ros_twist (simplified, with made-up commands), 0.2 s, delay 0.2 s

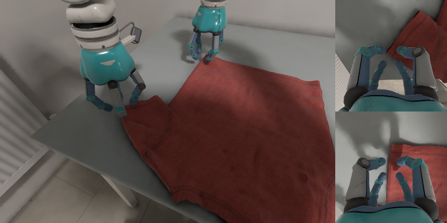R 589 -107 36, 6 -1 -100, -93 -36 -6, 34, tips 0 -24 123, 24 0 123, 0 24 123, -24 0 123. L 382 98 34, 0 0 -100, 34 -94 0, 34, tips 0 24 123, 24 0 123, 0 -23 123, -23 0 123. Base. Head 0 48. Camera 156 0 259, 67 0 -74, 0 -100 0

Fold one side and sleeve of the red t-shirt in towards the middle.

right_twist: {linear: {x: -0.001, y: -0.001, z: -0.036}, angular: {x: 0.00, y: 0.00, z: 0.00}}
right_gripper: {position: 0.035}
right_thumb: {thumb_x: 0.000, thumb_y: 0.000, thumb_z: 0.000}
right_index: {index_x: 0.000, index_y: 0.000, index_z: 0.000}
right_middle: {middle_x: 0.000, middle_y: 0.000, middle_z: 0.000}
right_ring: {ring_x: 0.000, ring_y: 0.000, ring_z: 0.000}
left_twist: {linear: {x: -0.001, y: -0.001, z: -0.039}, angular: {x: 0.00, y: 0.00, z: 0.00}}
left_gripper: {position: 0.034}
left_thumb: {thumb_x: 0.000, thumb_y: 0.000, thumb_z: 0.000}
left_index: {index_x: 0.000, index_y: 0.000, index_z: 0.000}
left_middle: {middle_x: 0.000, middle_y: 0.000, middle_z: 0.000}
left_ring: {ring_x: 0.000, ring_y: 0.000, ring_z: 0.000}
cmd_vel: {linear: {x: 0.000, y: 0.000}, angular: {z: 0.00}}
head: {pan: 0.00, tilt: 0.00}
